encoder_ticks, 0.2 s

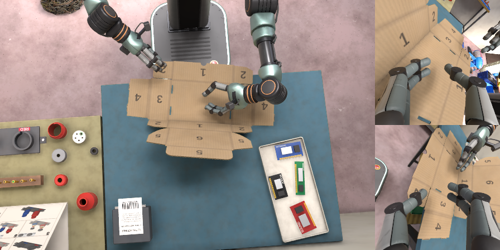R joints -32 28 138 56 -61 -12, 347 -134 950, 43 66 -62, 72 17 68, 40, tips 0 -29 146, 12 28 147, -12 27 147. L joints 15 -4 88 52 -101 42, 483 26 917, -7 -80 -59, -85 -26 45, 27, tips 0 23 145, 12 -21 147, -12 -22 147. Torso joints 767. Base. Camera 754 -64 2161, -15 1 -99, 7 100 0
1689,2362,3613,2689,1358,1914,40,0,-29,146,12,28,147,-12,27,147,2221,2008,3045,2636,897,2523,27,0,23,145,12,-21,147,-12,-22,147,767,0,0,2048

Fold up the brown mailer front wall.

1622,2177,3649,2571,1286,1776,40,0,-29,146,12,28,146,-12,28,147,2277,2000,2947,2636,875,2529,27,0,23,146,12,-22,147,-12,-22,147,767,0,0,2048
